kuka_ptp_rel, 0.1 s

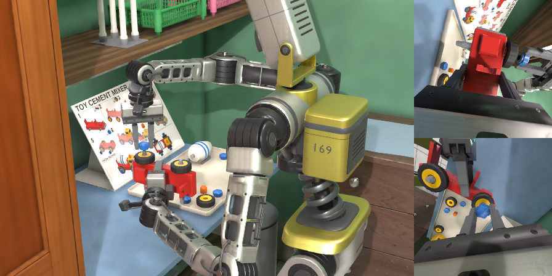R joints 92 -4 -81 67 -92 99 -61, 456 82 235, 1 -1 -100, 73 68 0, 29. L joints -9 27 -9 116 -77 42 15, 403 87 148, 50 -87 0, 0 -1 100, 70. Torso joints 391. Base. Camera -505 1361 913, 47 -79 -38, -86 -50 -1

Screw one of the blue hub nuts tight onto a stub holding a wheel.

R: PTP_REL {A1 -0.15, A2 -0.05, A3 -0.12, A4 0.04, A5 -0.10, A6 -0.15, A7 0.06}
R: GRIP(0.4)
L: GRIP(59.6)
